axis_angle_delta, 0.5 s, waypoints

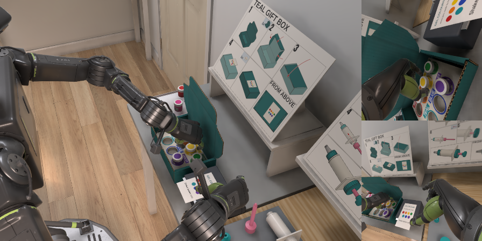R 509 -319 226, 5 74 -67, 100 -8 -1, 64, tips 15 -6 124, 16 101 125, 6 44 74, -10 40 66, -21 39 59. L 555 -26 48, 18 31 -94, -87 50 0, 24, tips 15 -19 124, 15 -72 125, 6 -45 63, -10 -43 56, -22 -42 51. Base. Camera 227 -794 951, 26 68 -68, 93 -36 -1

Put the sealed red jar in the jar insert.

right position: 0.0 0.0 0.0; gripper: 6.4; thumb: 0.0 -0.1 0.0; index: 0.0 0.0 0.0; middle: 0.0 0.0 0.0; ring: 0.0 0.0 -0.1; little: 0.0 0.0 0.0
left position: -0.3 2.1 3.3; gripper: 2.4; thumb: 0.0 0.1 0.0; index: 0.0 -0.1 0.0; middle: 0.0 0.1 1.0; ring: 0.0 0.3 1.0; little: 0.1 0.2 0.7
base: 0.0 0.0 0.0
